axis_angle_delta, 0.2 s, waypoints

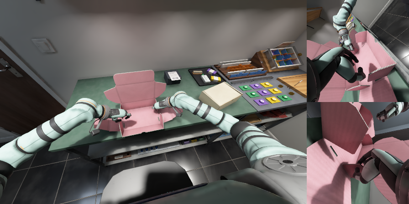R 490 -125 41, 49 5 -87, 6 99 9, 0, tips 12 32 90, 16 43 92, 6 38 50. L 400 80 110, 18 -5 -98, -19 98 -8, 9, tips 14 -24 90, 15 -55 91, 5 -37 62. Base. Head -11 47. Camera 98 -16 591, 62 -14 -77, -20 -98 1

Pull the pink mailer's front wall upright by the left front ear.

right position: -0.1 0.0 -0.5; rotation: 0.08 0.97 0.23 0.5; gripper: 0.0; thumb: 0.5 1.5 -0.9; index: 0.3 -1.4 -1.1; middle: 0.0 -0.1 0.3
left position: -1.5 2.5 -0.9; rotation: -0.03 -0.27 -0.96 9.0; gripper: 1.0; thumb: 0.0 0.1 0.1; index: 0.0 -0.1 0.0; middle: 0.0 0.0 0.0
base: 0.0 0.0 0.0
head: 0.0 -0.1
